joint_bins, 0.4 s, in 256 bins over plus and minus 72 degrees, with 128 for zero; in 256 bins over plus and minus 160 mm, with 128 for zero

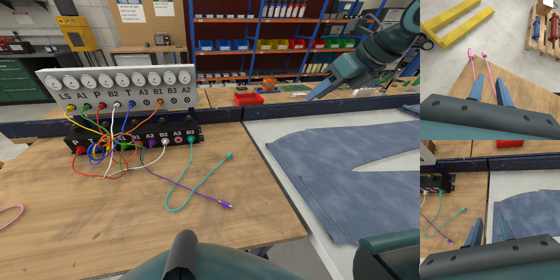R joints 117 78 -85 107 96 -88 16, 459 -372 301, 51 13 -85, 25 -97 1, 32. L joints 93 98 -96 96 52 -95 102, 297 692 110, -14 60 -78, 97 25 2, 26. Torso joints 337. Base. Camera 114 -13 455, 77 -11 -63, -15 -99 0

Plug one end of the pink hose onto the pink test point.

128 128 128 128 128 128 128 75 122 132 123 105 134 134 139 61 128 128 128 128
